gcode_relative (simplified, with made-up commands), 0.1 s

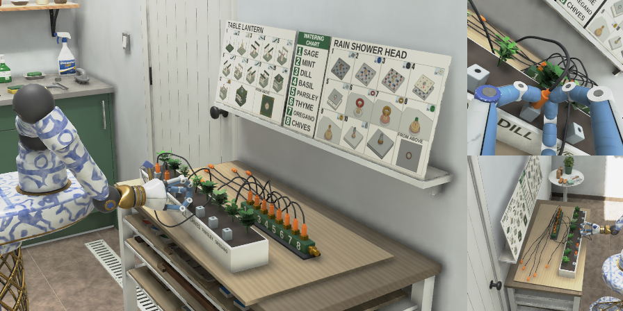R 396 -299 976, 99 -4 -12, -3 -99 10, 8, tips 0 -14 132, 10 7 132, -1 9 131. Base. Camera -369 -1752 1623, 50 81 -31, 85 -53 0

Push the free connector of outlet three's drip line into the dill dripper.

G91 G1 X0.0 Y0.0 Z2.3 A0.0 B0.0 C0.0 S0.0
